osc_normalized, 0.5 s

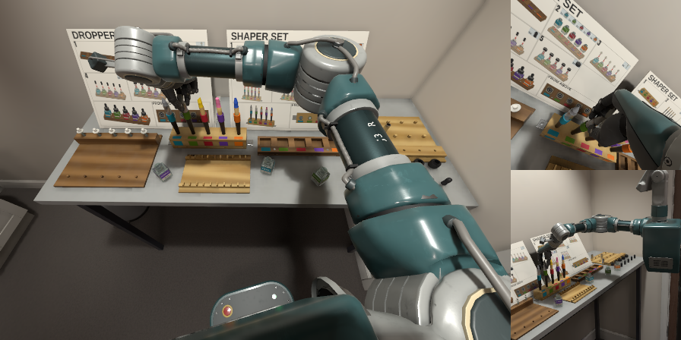R 627 63 163, 5 -1 -100, 94 -35 5, 9, tips 15 35 124, 23 58 125, 6 59 124, -10 43 56, -22 42 51. Base. Camera 123 -19 535, 53 -14 -83, -25 -97 0

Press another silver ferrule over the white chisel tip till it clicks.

[0.004, 0.005, -0.051, 0.003, 0.002, -0.034, 1.00, -0.004, -0.053, 0.018, 0.007, 0.027, 0.003, 0.001, 0.017, 0.003, 0.000, 0.000, 0.000, 0.000, 0.000, 0.000, 0.000, 0.000, 0.000]
